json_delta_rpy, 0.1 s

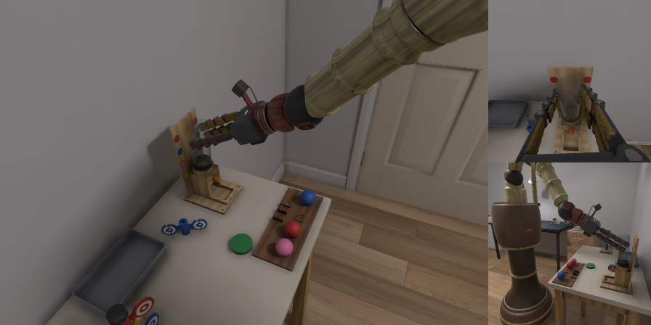R 872 113 204, 77 44 -46, 50 -87 0, 46. Camera 287 390 667, 63 -42 -66, -60 -80 -7

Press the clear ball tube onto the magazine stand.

{"arm": {"position": {"x": 1.0, "y": 0.4, "z": -0.4}, "rotation": {"roll": -0.2, "pitch": 0.8, "yaw": 0.0}, "grip": 0.26}}
